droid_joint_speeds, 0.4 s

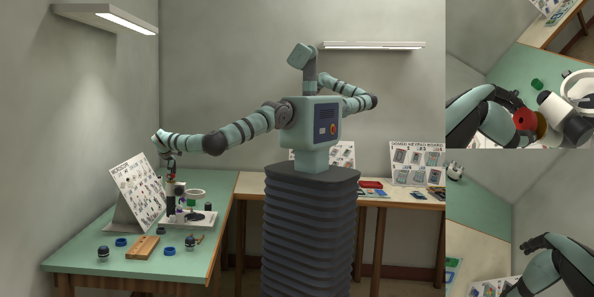R joints -52 85 78 117 126 -89 36, 303 -477 482, 1 0 -100, 100 7 1, 81, tips 13 -10 103, 18 89 104, 3 90 105. L joints 13 71 -11 85 125 -79 -37, 425 449 213, 0 0 -100, -59 81 0, 30, tips 12 -17 104, 20 -60 105, 4 -60 105. Torso joints 335. Base. Camera -843 1513 631, 66 -73 -17, -74 -67 2

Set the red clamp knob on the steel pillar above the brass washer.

[0.00, 0.00, 0.00, 0.00, 0.00, 0.00, 0.00, 0.00, 0.000, 0.000, 0.000, 0.000, 0.000, 0.000, 0.000, 0.000, 0.000, -0.01, -0.04, -0.01, -0.04, -0.03, 0.01, -0.05, 0.81, 0.000, 0.000, 0.000, 0.000, 0.000, 0.000, 0.000, 0.000, 0.000, 0.000, 0.000, 0.000, 0.000]
